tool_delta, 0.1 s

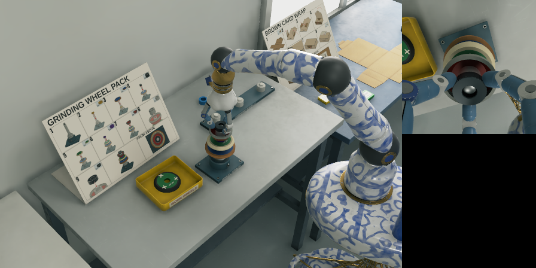R 66 1102 1220, 0 100 0, 100 0 -7, 36, tips 0 -25 147, 23 13 147, -22 13 147. Base. Camera 2140, 0 68 73, 100 0 0

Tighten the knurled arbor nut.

R501500500500500502501t500499500i500501500m498500500 B500500500
